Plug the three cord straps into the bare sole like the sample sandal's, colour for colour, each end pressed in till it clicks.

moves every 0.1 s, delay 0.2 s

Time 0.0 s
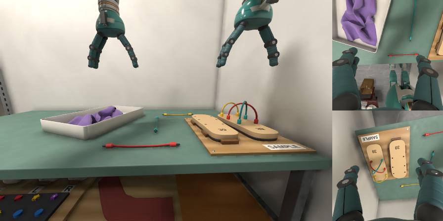C512 R559485337500600500400500507126t500425646i512574647m488574647e516438277 L454484353500600500600500495126t500575645i512426647m488426647e414438291

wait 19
B500501500
B502504500
B504509500
B505514500
B507518500
B509522500
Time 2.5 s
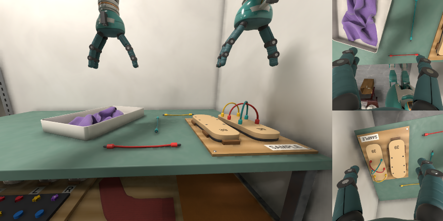C512 R559485337500600500400500507126t500425646i512574647m488574647e515439277 L454484353500600500600500495126t500575645i512426647m488426647e414438291

B510525500
B511528500
B512531500
B513534499
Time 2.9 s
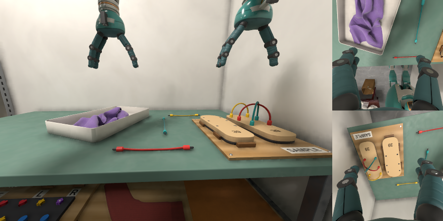C512 R559485337500600500400500507126t500425646i512574647m488574647e515438277 L454484353500600500600500495126t500575645i512426647m488426647e414438291

B514536499
B515537500
B515538500
B515538500
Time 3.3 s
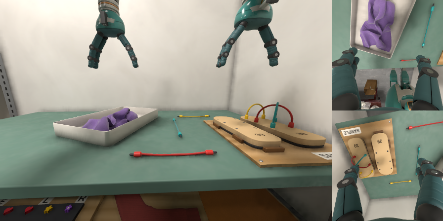C512 R559485337500600500400500507126t500425646i512574647m488574647e516438277 L454484353500600500600500495126t500575645i512426647m488426647e414438291

B515538500
B515537500
B514536499
B513534499
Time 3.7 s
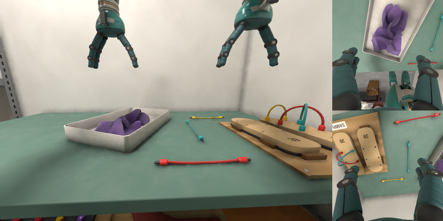C512 R559485337500600500400500507126t500425646i512574647m488574647e516438277 L454484353500600500600500495126t500575645i512426647m488426647e414438291

B513531500
B512529500
B510526500
B509523500
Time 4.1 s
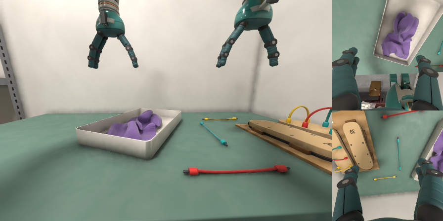C512 R559485337500600500400500507126t500425646i512574647m488574647e516439277 L454484353500600500600500495126t500575645i512426647m488426647e415438291

B507519500
B506515500
B504510500
B502506500
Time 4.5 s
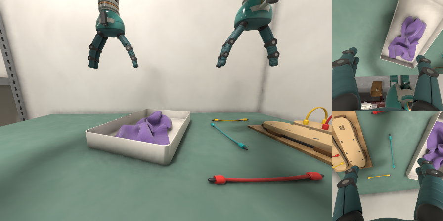C512 R559485337500600500400500507126t500425646i512574647m488574647e516438277 L454484353500600500600500495126t500575645i512426647m488426647e415438291

hold
hold
hold
hold
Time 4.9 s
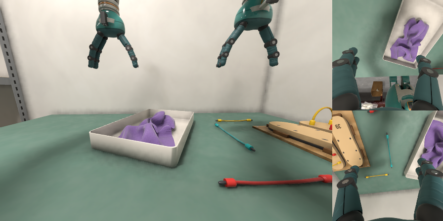C512 R559485337500600499400500507126t500425646i512574647m488574647e516438277 L454484353500600500600500495126t500575645i512426647m488426647e415438291

hold
hold
hold
hold
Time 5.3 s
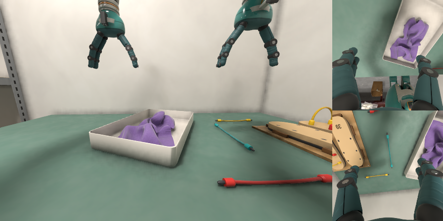C512 R559485337500600500400500507126t500425646i512574647m488574647e516438277 L454484353500600500600500495126t500575645i512426647m488426647e414438291

R501500501
R503498502501501499500
R507494504503502499500
R510491506504503498500
R514488508506504497500e505500504
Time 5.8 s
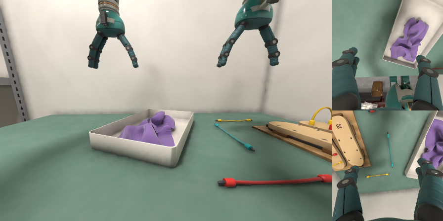C512 R560484338501600501400501508126t500425646i512574647m488574647e516438277 L454484353500600500600500495126t500575645i512426647m488426647e414438291

R519484510507506496500e505503504
R523480512509507495500e508501506
R527477513510507495500e509499504
R530472512512508494500e510498505
